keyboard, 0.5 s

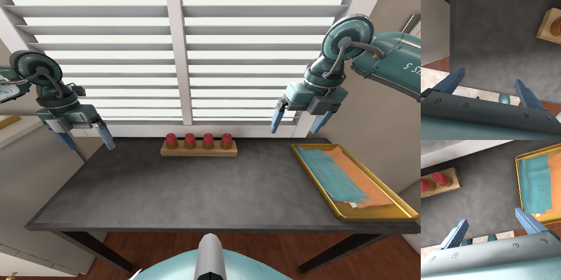R 236 217 331, 0 99 14, 100 0 -2, 104. L -357 270 321, 0 100 1, 100 0 -1, 109. Base. Head 0 38. Camera 435, 0 62 79, 100 0 0

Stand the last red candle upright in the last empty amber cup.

R> d14 r4 s11 k2 z6
